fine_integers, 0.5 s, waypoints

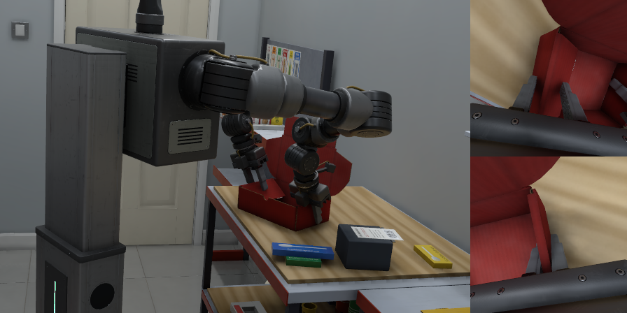R 556 -151 36, 45 1 -89, 2 -100 0, 9. L 534 65 75, 27 -30 -92, 1 -95 31, 39. Base. Camera -794 -1184 599, 68 70 -23, 73 -68 8
55635,-15101,3600,-30528,-240,-7231,933,53430,6495,7494,28028,788,3768,3902,0,0,0

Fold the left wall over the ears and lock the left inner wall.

55682,-15131,2961,-30384,-242,-7787,617,55082,6759,3358,31172,184,4148,3052,-3,0,2
